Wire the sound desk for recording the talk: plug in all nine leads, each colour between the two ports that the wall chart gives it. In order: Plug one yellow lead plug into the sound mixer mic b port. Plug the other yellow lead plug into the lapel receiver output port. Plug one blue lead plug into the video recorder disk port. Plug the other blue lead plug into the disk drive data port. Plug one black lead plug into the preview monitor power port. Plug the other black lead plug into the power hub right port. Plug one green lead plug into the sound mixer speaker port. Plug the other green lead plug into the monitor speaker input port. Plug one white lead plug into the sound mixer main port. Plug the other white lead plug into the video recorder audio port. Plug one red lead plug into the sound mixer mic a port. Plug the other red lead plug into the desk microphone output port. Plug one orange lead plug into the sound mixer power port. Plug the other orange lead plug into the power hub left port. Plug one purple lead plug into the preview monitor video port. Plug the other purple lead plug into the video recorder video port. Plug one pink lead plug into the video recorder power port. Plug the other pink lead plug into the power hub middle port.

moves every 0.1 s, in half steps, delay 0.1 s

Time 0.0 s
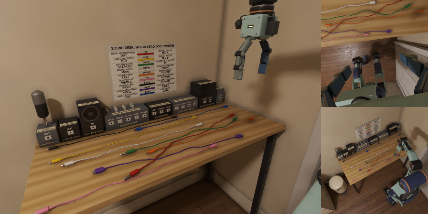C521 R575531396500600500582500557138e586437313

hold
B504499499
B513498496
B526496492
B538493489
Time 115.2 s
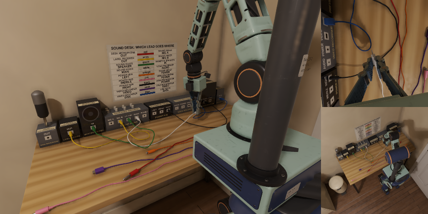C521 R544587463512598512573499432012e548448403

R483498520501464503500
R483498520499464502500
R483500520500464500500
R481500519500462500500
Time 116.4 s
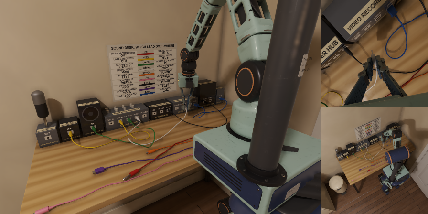C521 R533587476498599517599500510012e557452412

R485504520502466501500
R485506520502468501500
R487512521500470500500
R489520520500474500500
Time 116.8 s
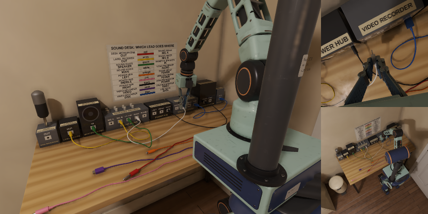C521 R529588481494599516594500535012e561455417

R493530523502480501500
R495534523502484501500
R495522522
R498510514500498500500
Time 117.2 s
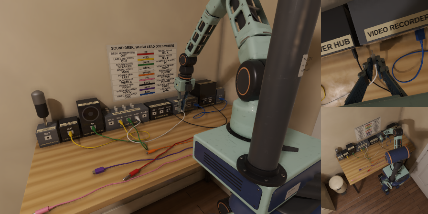C521 R528594486492598515589500546012e562461423

hold
hold
hold
R499502510500496500500
R498504520
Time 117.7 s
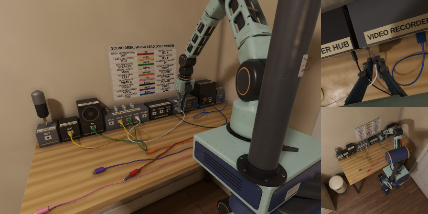C521 R528595487492598516589500546012e562462424

R495504523500498500500
R492500518
R489498520
R486498525
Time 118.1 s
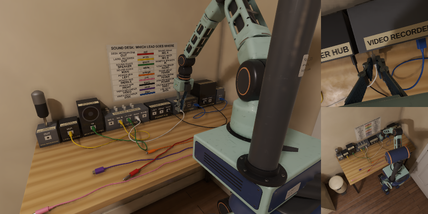C521 R527595490492599514588500548012e562464426

R484500529
R485498527
hold
R491500516
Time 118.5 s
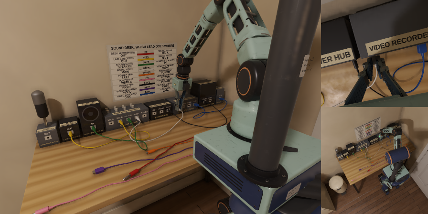C521 R526595493493599513588500547012e561466428

R496502507
R501504496
R502504494
hold
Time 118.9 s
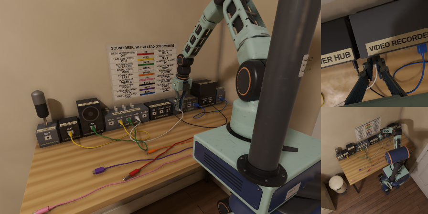C521 R526595493492598516588500547012e561464427

R501502496
hold
R501502496498500499510
R501502498
R500498500
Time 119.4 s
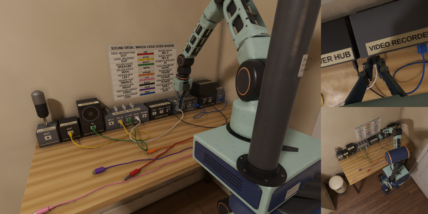C521 R526595492492598515588500547019e561464427

R501478496
R509458490500500500503e518476476
R530452486500512500500e523468468
R550458489500524500500
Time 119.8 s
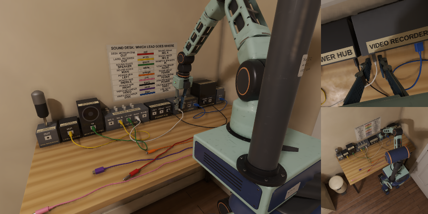C521 R528589491492598516589500546025e564460422

R561474494498532499500
R565492502498536499500
R566500503500538500500
R565500502500538500500
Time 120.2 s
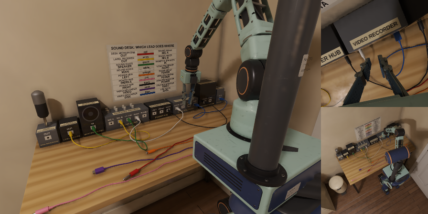C521 R541585490496599517597500523025e567456418

R567500501500538500500
R567502501500538500500
R568502499500538500500
R568502499499538497500
